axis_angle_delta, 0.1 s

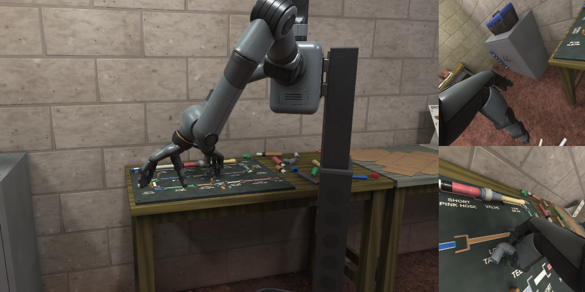R 418 -124 32, 0 0 -100, -27 -96 0, 23, tips 17 26 124, 25 65 125, 6 64 125, -13 40 67. L 386 451 180, 0 1 -100, -99 -13 0, 96, tips 17 13 122, 29 -106 123, 6 -107 125, -18 -107 121. Base. Camera -73 1428 543, 28 -93 -23, -96 -28 0

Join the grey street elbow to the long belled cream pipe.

right position: 0.0 0.0 0.0; gripper: 0.8; thumb: 0.0 0.1 0.0; index: 0.0 -0.3 0.0; middle: 0.0 -0.2 -0.1; ring: 0.0 0.0 0.1
left position: 0.0 0.0 0.0
base: 0.0 0.0 0.0
